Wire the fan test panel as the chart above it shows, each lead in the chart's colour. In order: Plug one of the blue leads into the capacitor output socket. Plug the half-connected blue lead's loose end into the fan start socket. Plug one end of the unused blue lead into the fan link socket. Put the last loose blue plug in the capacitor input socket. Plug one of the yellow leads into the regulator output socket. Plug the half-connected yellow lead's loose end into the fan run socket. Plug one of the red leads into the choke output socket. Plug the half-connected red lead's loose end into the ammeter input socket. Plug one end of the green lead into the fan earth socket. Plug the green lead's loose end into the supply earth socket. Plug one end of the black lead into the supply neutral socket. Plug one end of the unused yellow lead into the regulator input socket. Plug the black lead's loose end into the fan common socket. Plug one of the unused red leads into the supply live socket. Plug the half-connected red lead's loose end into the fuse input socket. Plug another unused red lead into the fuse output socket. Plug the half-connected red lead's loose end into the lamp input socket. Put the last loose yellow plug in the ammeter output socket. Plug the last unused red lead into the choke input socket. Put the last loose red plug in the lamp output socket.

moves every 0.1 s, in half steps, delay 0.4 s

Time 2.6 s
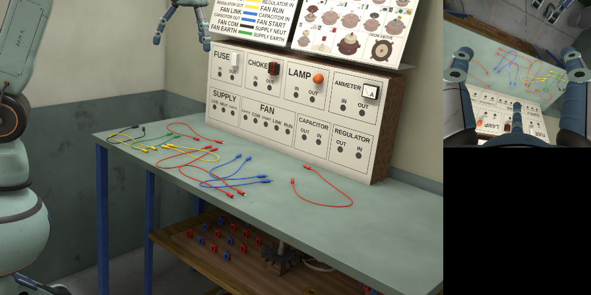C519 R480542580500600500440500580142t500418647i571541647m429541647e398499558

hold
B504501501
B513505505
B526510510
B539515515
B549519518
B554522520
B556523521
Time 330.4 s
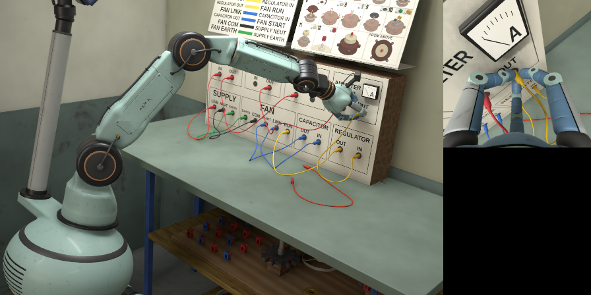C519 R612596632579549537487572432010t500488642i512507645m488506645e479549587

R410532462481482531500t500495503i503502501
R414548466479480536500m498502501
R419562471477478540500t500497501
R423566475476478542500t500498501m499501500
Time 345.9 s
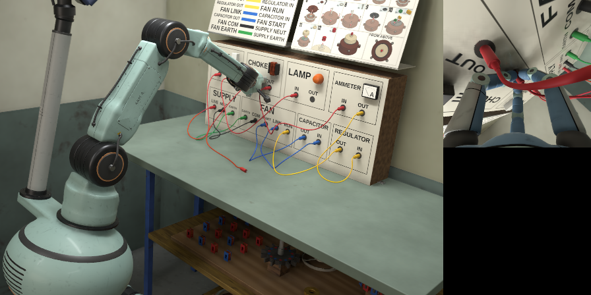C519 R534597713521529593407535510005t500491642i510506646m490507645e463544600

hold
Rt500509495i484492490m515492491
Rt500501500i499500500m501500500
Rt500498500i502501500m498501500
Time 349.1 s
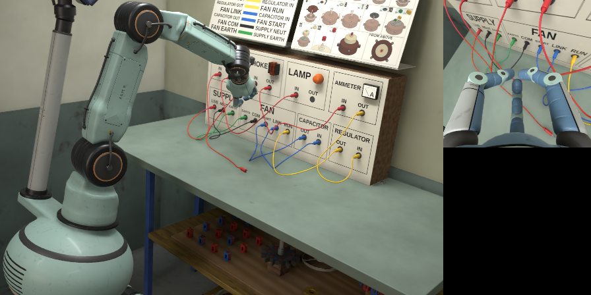C519 R523603676513566574567549444008t500486644i509505643m490506643e446532583

R502520472468436456500m500500501
R502520472469436459500
R502520472467432462500
R502522472465430466500
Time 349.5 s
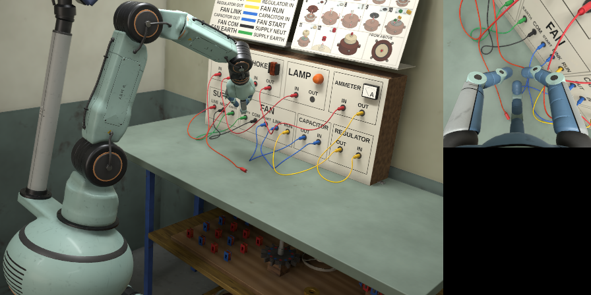C519 R522607669511577563597506476019t500483646i515509646m485509646e446532583

R504524473466432469500
R505526471464430472500
R506526472465428477500
R507528475463428480500
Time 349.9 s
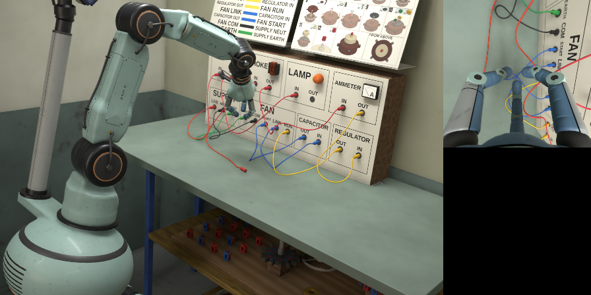C519 R522611663509587548593475528019t500482646i515509646m484509647e448533584

R508530473462426482500
R510534474461428488500
R512538475459428494500
R515544478459430498500
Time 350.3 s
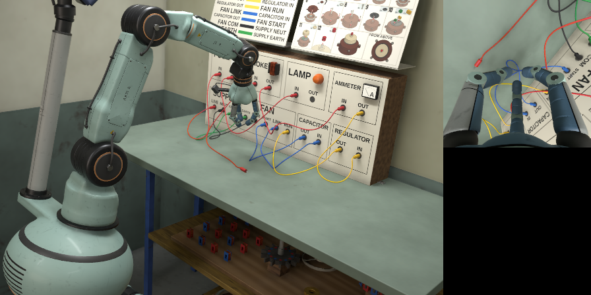C519 R523617656508596529559473576019t500482646i515509646m485509647e451535587

R516550485462434502500
R513548491468448503500
R509542495478466505500
R503526499488484503500
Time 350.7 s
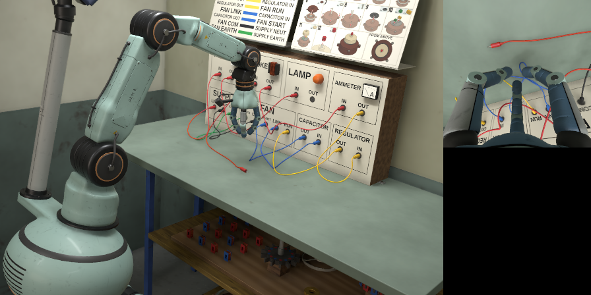C519 R526624649508600504506496600019t500482646i515509646m485509647e457538593

R502512501
R500502500500500500500
hold
hold
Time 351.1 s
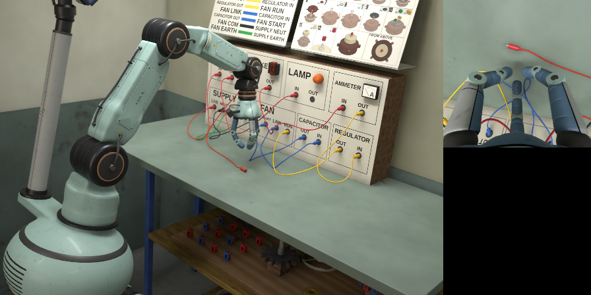C519 R528634647507598483467518593019t500482646i515509646m485509647e463544601

R496514494500486500500
R491528487500472500500
R490530484500468500500
R491526487500472500500
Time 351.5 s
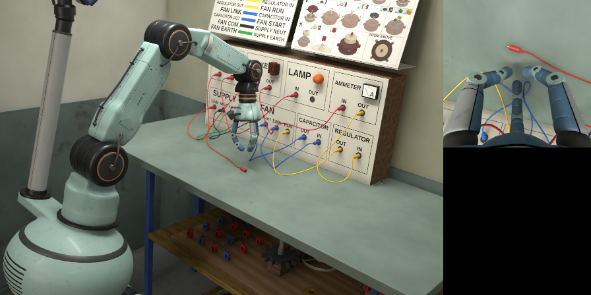C519 R528636646507598482465520592019t500482646i515509646m485509647e464545602

R495516491500482500500
hold
R500500500
hold
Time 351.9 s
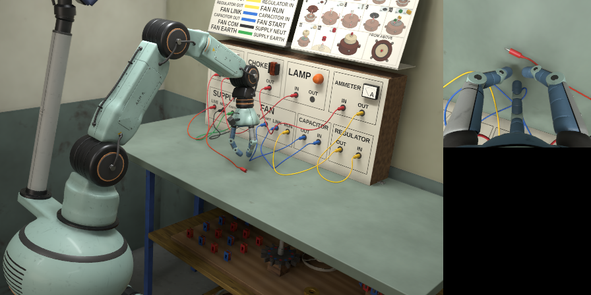C519 R527640644510598483451520585019t500482646i515509646m485509647e463544600

R499502497
R496510485
R493518472
R494522475
R497520483499500502500
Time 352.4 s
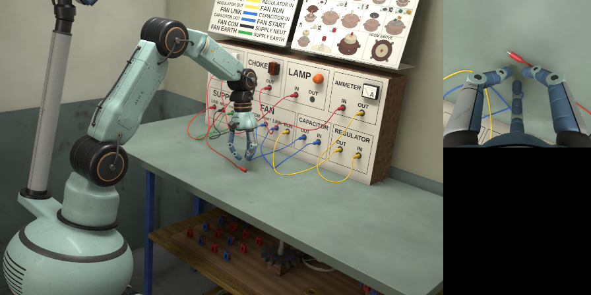C519 R527642643511598484445520581019t500482646i515509646m485509647e462543600

R499516493
R499514497
R500510500
R500506500
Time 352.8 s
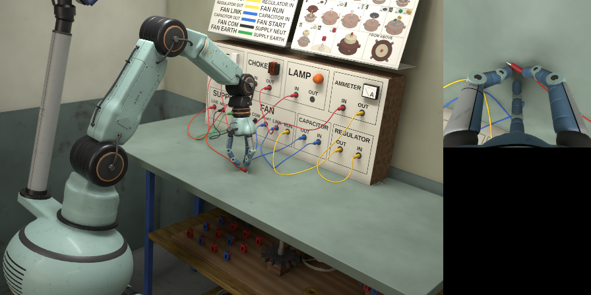C519 R525646639511598484445519581019t500482646i515509646m485509647e461542598

R500504500
hold
Rt500499501
hold
